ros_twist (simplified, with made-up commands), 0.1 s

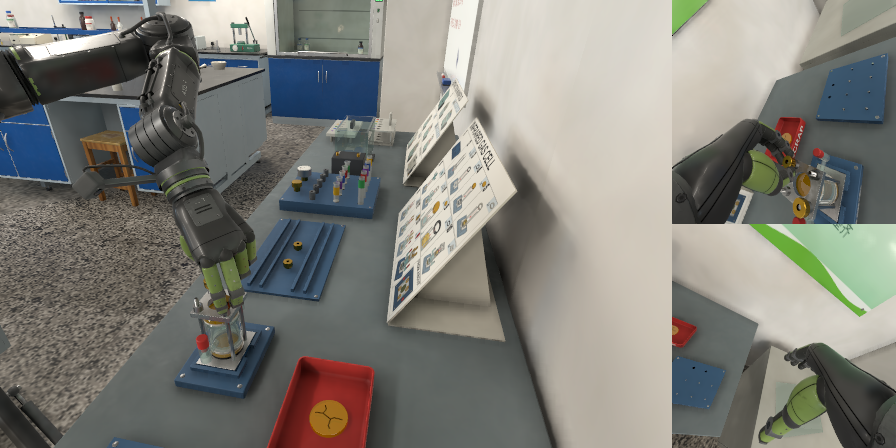R 502 -148 423, 0 0 -100, 100 0 0, 96, tips 15 -12 123, 21 106 124, 4 106 125, -13 107 122, -28 104 102. L 481 244 136, 12 6 -99, -89 46 -8, 10, tips 16 -34 124, 24 -60 126, 6 -58 125, -10 -42 57, -22 -42 51. Base. Camera 787 -55 467, -38 79 -48, 90 44 1

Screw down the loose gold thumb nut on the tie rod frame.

right_twist: {linear: {x: 0.000, y: 0.000, z: 0.000}, angular: {x: 0.00, y: 0.00, z: 0.00}}
right_gripper: {position: 0.096}
right_thumb: {thumb_x: 0.000, thumb_y: 0.000, thumb_z: 0.000}
right_index: {index_x: 0.000, index_y: 0.000, index_z: 0.000}
right_middle: {middle_x: 0.000, middle_y: 0.000, middle_z: 0.000}
right_ring: {ring_x: 0.000, ring_y: 0.000, ring_z: 0.000}
right_little: {little_x: 0.000, little_y: 0.000, little_z: 0.000}
left_twist: {linear: {x: 0.003, y: 0.003, z: 0.004}, angular: {x: -0.03, y: 0.01, z: -0.95}}
left_gripper: {position: 0.000}
left_thumb: {thumb_x: 0.000, thumb_y: 0.000, thumb_z: 0.000}
left_index: {index_x: 0.000, index_y: 0.000, index_z: 0.000}
left_middle: {middle_x: 0.000, middle_y: 0.000, middle_z: 0.000}
left_ring: {ring_x: 0.004, ring_y: -0.017, ring_z: -0.008}
left_little: {little_x: 0.000, little_y: 0.000, little_z: 0.000}
cmd_vel: {linear: {x: 0.000, y: 0.000}, angular: {z: 0.00}}
